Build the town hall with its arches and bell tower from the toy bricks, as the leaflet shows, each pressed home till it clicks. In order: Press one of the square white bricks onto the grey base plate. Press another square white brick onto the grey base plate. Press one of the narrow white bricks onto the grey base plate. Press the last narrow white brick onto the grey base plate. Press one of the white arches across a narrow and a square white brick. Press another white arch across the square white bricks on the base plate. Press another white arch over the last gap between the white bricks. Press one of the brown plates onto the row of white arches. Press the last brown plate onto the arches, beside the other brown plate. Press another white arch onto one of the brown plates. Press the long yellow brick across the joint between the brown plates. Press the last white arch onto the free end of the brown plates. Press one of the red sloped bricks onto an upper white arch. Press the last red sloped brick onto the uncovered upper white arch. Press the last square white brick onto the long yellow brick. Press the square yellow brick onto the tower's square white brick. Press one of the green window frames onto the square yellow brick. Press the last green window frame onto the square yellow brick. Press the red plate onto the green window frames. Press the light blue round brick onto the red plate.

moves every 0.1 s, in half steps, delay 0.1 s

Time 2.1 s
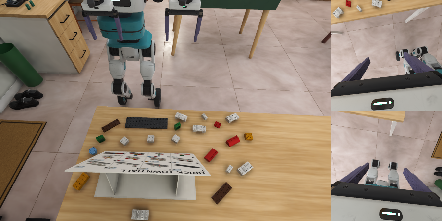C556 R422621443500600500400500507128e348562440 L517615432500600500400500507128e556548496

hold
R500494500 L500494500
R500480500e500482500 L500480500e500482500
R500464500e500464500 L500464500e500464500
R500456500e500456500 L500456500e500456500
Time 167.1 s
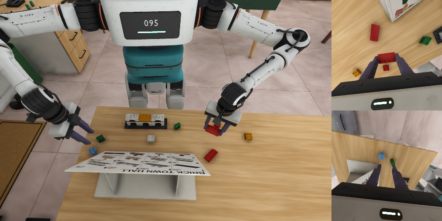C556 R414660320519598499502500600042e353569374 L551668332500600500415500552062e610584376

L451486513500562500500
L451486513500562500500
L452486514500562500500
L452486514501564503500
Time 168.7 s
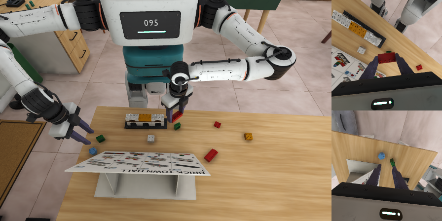C556 R414660320519598499502500600042e353569373 L506657345500600500580500559062e581580346

L438498516500562500500
L441504516501558503500
L448512516501550503500
L463522512500534500500
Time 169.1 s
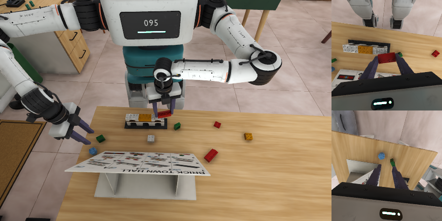C556 R414660320519598499502500600042e353569373 L493656349500600500599500516062e567580340

L476528508500520500500
L489524502
L497516501499502502500
L500512500
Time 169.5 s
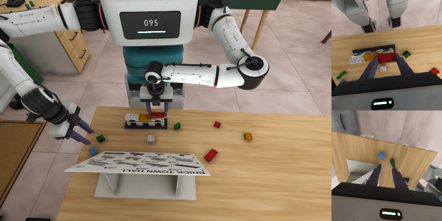C556 R414660320519598499502500600042e353569374 L487662351500600500600500498062e561583339

L500508500
hold
hold
hold
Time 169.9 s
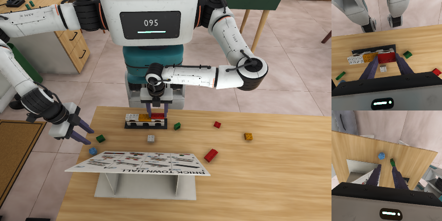C556 R414660320519598499502500600042e353569374 L487663351500600500600500498062e561584339

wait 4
L500502500
L500504500
L500506500
L500506500
L500508500
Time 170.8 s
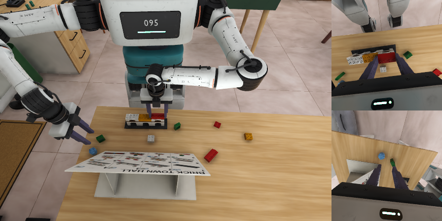C556 R414660320519598499502500600042e353569374 L487664351500600500600500498062e561585339

L500512500
L500522500
L500532500
L500534500
L502532501
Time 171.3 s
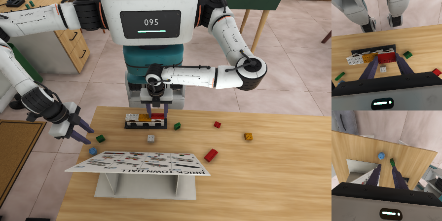C556 R414660320519598499502501600042e353569373 L487664351500600499600500498063e560585339

L502520501503500499500
L502510501
L500508500
hold
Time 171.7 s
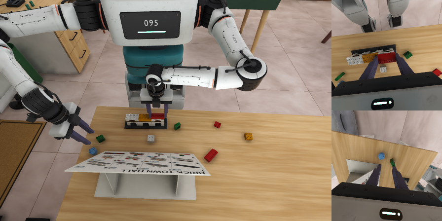C556 R414660320519598499502500600042e353569373 L487664351500600500600500498062e561585339

hold
hold
L500502500
L500496500
L499492502
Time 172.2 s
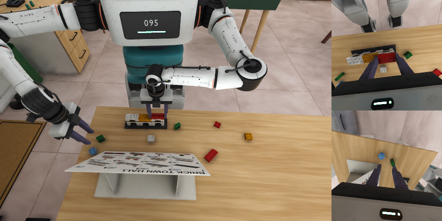C556 R414660320519598499502500600042e353569374 L487664351500600500600500498062e561585339

hold
hold
L500502500
hold
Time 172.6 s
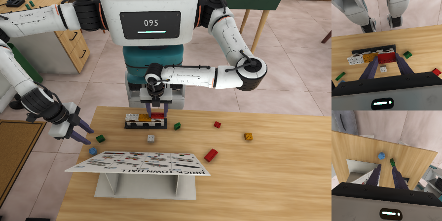C556 R414660320519598499502500600042e353569374 L487663351500600500600500498062e560585339

hold
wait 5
L500504500
L501506498
L501506498
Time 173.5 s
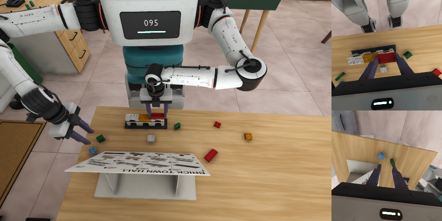C556 R414660320519598499502500600042e353569374 L487664351500600500600500498062e560585339

L500506500
L500508500
L500510500
L500516500
L500522500
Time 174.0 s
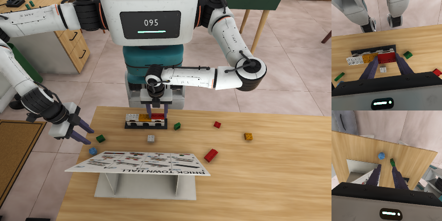C556 R414660320519598499502500600042e353569374 L487665351500600500600500498062e560585339

hold
hold
L500510500
L500504500
hold
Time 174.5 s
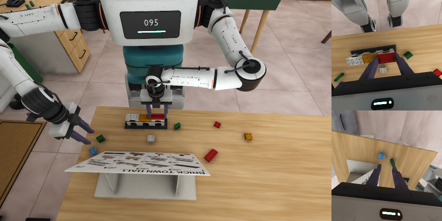C556 R414660320519598499502500600042e353569373 L487665351500600500600500498062e560586339

hold
L499514502
L499524502
L501526503
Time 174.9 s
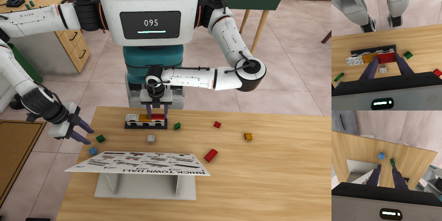C556 R414660320519598499502500600042e353569374 L487665351500600500600500498062e560586339

L502524501
L502514501
L502506501
L501504503
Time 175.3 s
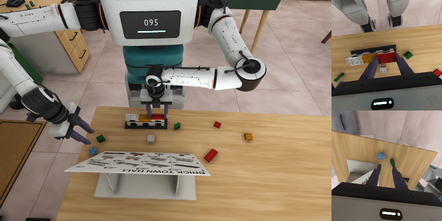C556 R414660320519598499502500600042e353569374 L487666351500600500600500498062e560586339

hold
hold
hold
L500502500502500501511
hold
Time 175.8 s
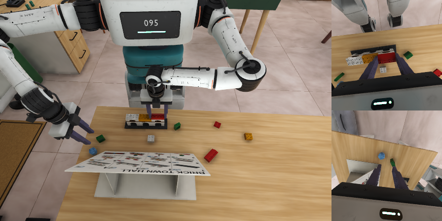C556 R414660320519598499502500600042e353569374 L487666351500600500600500498062e560586339

hold
L499502502
hold
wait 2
L507482497
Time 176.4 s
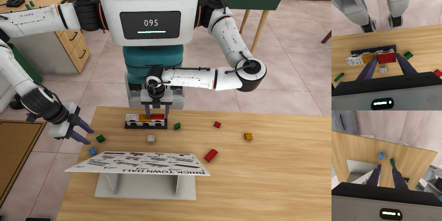C556 R414660320519598499502500600042e353569374 L487666351500600500600500498073e561586339

L517464490500498500500e512470501
L534460475498492499500
L553466461500484500500
L568476452501478498500
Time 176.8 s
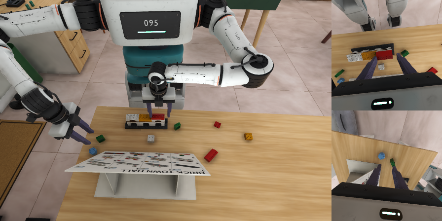C556 R414660320520598499502500600042e353569374 L491660348500600500600500501073e565581339

L580486445501474498500
L583494440500470500500
L585500442500468500500
L585506442500470500500
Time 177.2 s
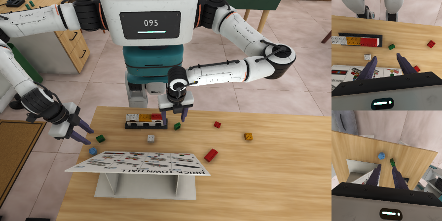C556 R414660320520598499502500600042e353569374 L508656336500600500598500520073e582578346

L583510440498468499500
L583512440499468497500
L583514440501468498500
L582520442498470499500e530500527
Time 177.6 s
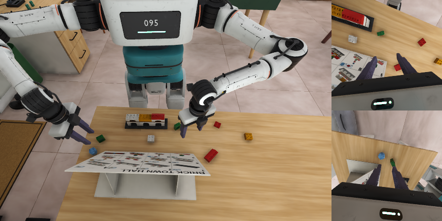C556 R414660320520598499502500600042e353569374 L527658323500600500590500544073e594579355

L581526444498472499500e525502524
L572532450498476499500e513506513
L558538460498480499500
L539542474498486499500
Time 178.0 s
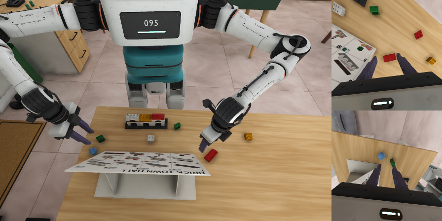C556 R414660320519598499502500600042e353569374 L544663311500600501579500562073e599579360

L520540485498492499500
L507524493
hold
L500500500500500500500
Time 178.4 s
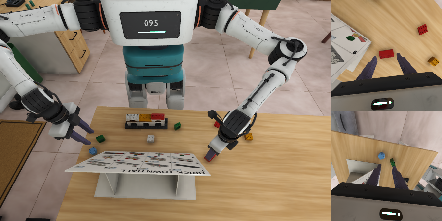C556 R414660320519598499502500600042e353569374 L550671307500600500574500567073e599583360

hold
hold
hold
L497514501500500500507
L497532501
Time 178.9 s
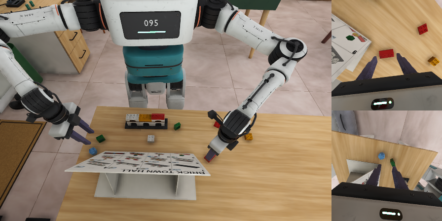C556 R414660320519598499502500600042e353569374 L550671307500600500574500567073e599583360

L499544502
L500544500
L500536500
L500524500
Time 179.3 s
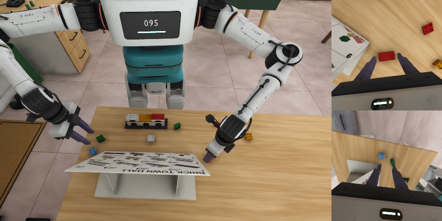C556 R414660320519598499502500600042e353569374 L550679307500600500574500567080e597587359

hold
L500502500
hold
hold
L501500498500500500460
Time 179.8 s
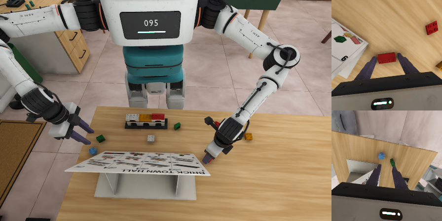C556 R414660320519598499502500600042e353569374 L550683307500600500574500567080e597588359

L501500498500500500460
L500500500500500500460
L499500502500500500460
L500500500500500500490
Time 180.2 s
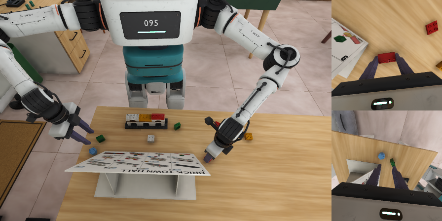C556 R414660320519598499502500600042e353569374 L550683307500600500574500567062e597588359

L500500500500500500490
L500500500500500500490
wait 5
L499480502
L495458504
L484438506500506500500
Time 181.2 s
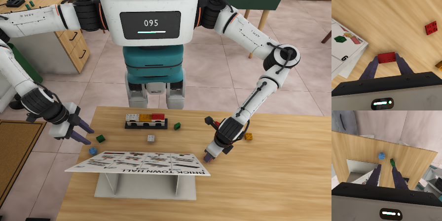C556 R414660320519598499502500600042e353569374 L550681307500600500574500567062e597588359

L471430512500512500500e504468498
L452428521500514500500e495464489
L436434531503516499500
L422444537503520499500
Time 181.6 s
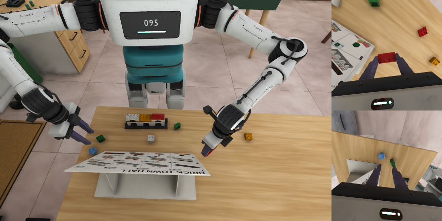C556 R414660320519598499502500600042e353569374 L543666310500600499579500562062e598581359

L414456541502520501500
L412466542500520500500
L409474542500522500500
L406482543502522501500e445488460
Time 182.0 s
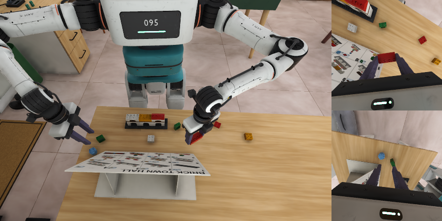C556 R414660320519598499502500600042e353569373 L525656319501600500587500549062e591578352

L405488545502522501500
L405492545502524501500
L405494545501522503500
L405496545499522502500
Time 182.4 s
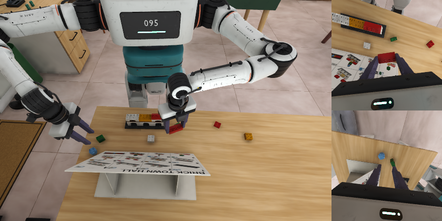C556 R414660320519598499502500600042e353569374 L504653329501600500594499533062e577576344

L405498545500522500500
L406500543500522500500
L406502543501520503500
L406506543501520503500e407504491
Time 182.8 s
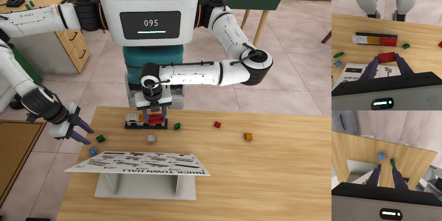C556 R414660320519598499502500600042e353569374 L483652338501600500599499517062e557578337

L408512544499518502500e408504496
L416518540499516502500e411508503
L429526534500514500500e425516507
L451532523502510501500
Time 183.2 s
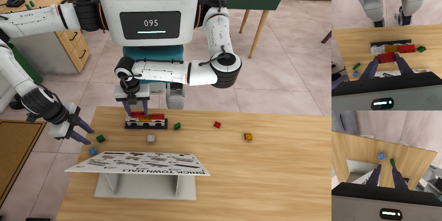C556 R414660320519598499502500600042e353569374 L463655348501600500600499503062e536579336

L472534513501506503500
L488526507
L497518501
L501512498
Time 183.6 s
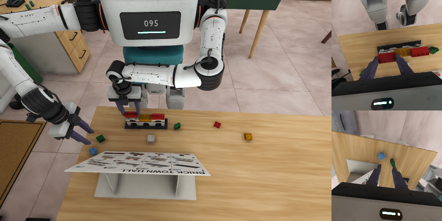C556 R414660320519598499502500600042e353569374 L455661352500600500600500497062e529583338

L500508500
hold
L500500500
hold
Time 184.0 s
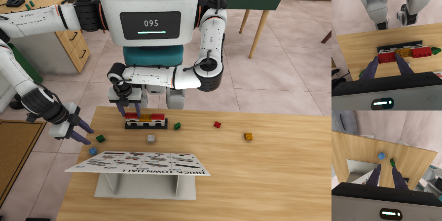C556 R414660320519598499502500600042e353569374 L455663351500600500600500497062e528584338

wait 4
L501502498
L503504499
L503506499
L500506500
L500506500
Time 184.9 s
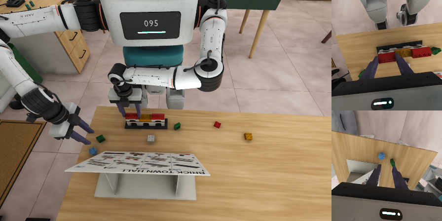C556 R414660320519598499502500600042e353569374 L456664351500600500600500497062e529585338

L500510500
L500520500
L500528500
L500528500
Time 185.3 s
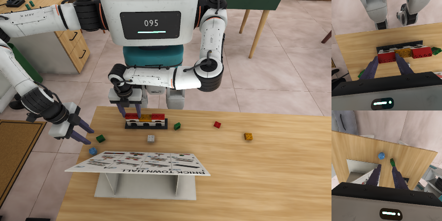C556 R414660320519598499502500600042e353569374 L456665351500600500600500497062e529585338

L500522500500500500500
L500514500
L500504500
L500502500
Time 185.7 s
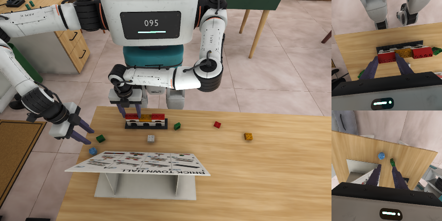C556 R414660320519598499502500600042e353569374 L456665351500600500600500497062e529585338

hold
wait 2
L500502500500500500511
hold
hold
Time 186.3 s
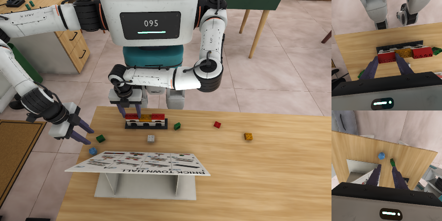C556 R414660320519598499502500600042e353569374 L456665351500600500600500497062e529585338

hold
hold
hold
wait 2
L502482497
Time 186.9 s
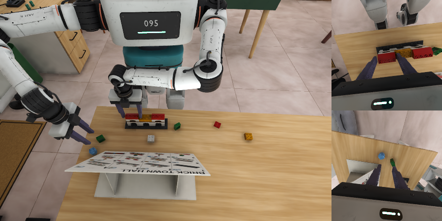C556 R414660320519598499502500600042e353569374 L456665351500600500600500497073e529585338

L504466491500496500500
L511466476500480500500
L519474465500464500500
L522486457500452500500
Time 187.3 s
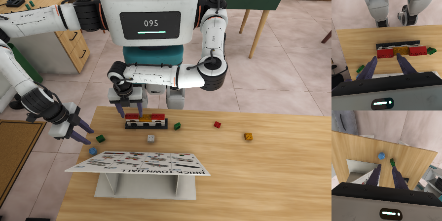C556 R414660320519598499502500600042e353569374 L457659348500600500600500508073e531583337

L523496455500444500500
L523502455501440498500e526498498
L523504455500440500500e518496498
L523504458498440499500
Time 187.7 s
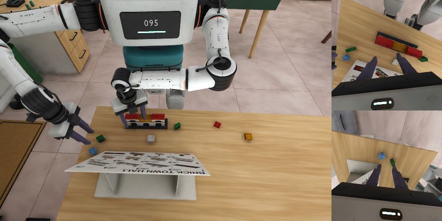C556 R414660320519598499502500600042e353569374 L462658338500600501587500549073e537582337

L525506459500442500500
L527508460500442500500
L529510464500440500500
L536516476500440500500
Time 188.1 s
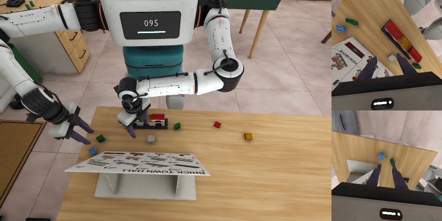C556 R414660320519598499502500600042e353569374 L468660329500600500556500583073e542583337

L539524488500442500500
L538530501498446499500
L530534508498454499500e528512505
L520536509500468500500
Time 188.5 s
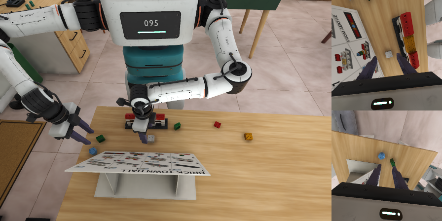C556 R414660320519598499502500600042e353569374 L476665327500600500516500599073e549587337

L513534506501482498500
L504520505501492498500
L502506501500498500500
L500500500
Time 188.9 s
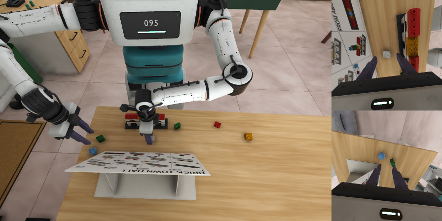C556 R414660320519598499502500600042e353569374 L479671328500600500504500600073e552590338

hold
hold
L500516500500500500475
L500532500
L500542500
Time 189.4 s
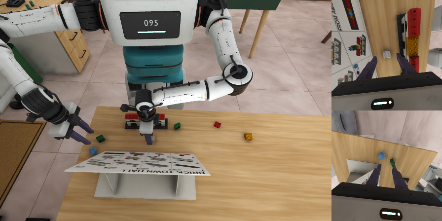C556 R414660320519598499502500600042e353569374 L479672328500600500504500600073e552590338

L500544500
L500536500
L500524500
L500512500
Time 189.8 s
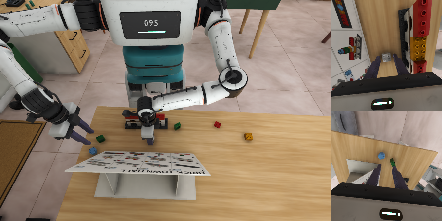C556 R414660320519598499502500600042e353569374 L479681328500600500504500600048e551595339

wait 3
L500500500500500500460
L500500500500500500460
L500500500500500500460
hold
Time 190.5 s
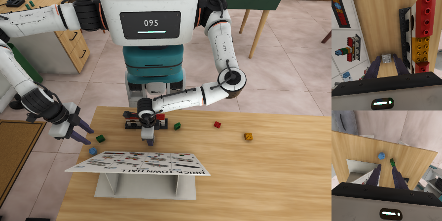C556 R414660320519598499502500600042e353569374 L479683328500600500504500600048e550596340

L500500500500500500460
L500500500500500500490
L500500500500500500490
L500500500500500500490
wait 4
L500478500
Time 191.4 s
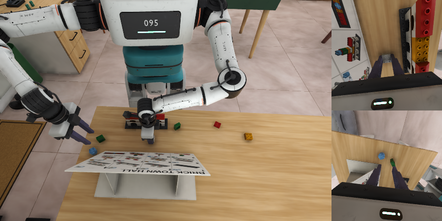C556 R414660320519598499502500600042e353569374 L479683328500600500504500600030e550596340

L500456500
L499436504
L496422509e502454489
L494410520
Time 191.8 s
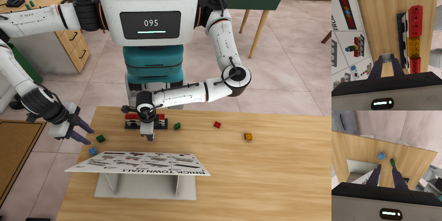C556 R414660320519598499502500600042e353569374 L479672329500600500504500600030e552592339

L489408534501498498500
L484426557
L478452576
L476488578
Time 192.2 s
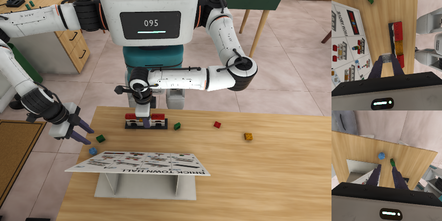C556 R414660320519598499502500600042e353569374 L476654339500600500503500600030e551582337

L479522568
L488540543502498501500
L495542518
L498534506e496512502
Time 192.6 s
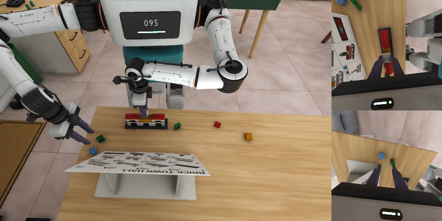C556 R414660320519598499502500600042e353569374 L472659351500600500502500600030e546585337

L499520502
L499510497
L500508500
L500504500
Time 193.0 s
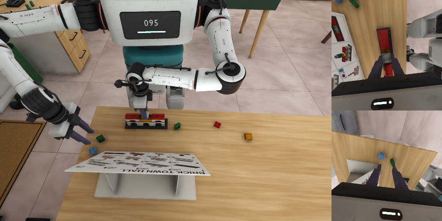C556 R414660320519598499502500600042e353569374 L472663351500600500502500600030e545587337

hold
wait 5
L500502500
L500504500
L500506500
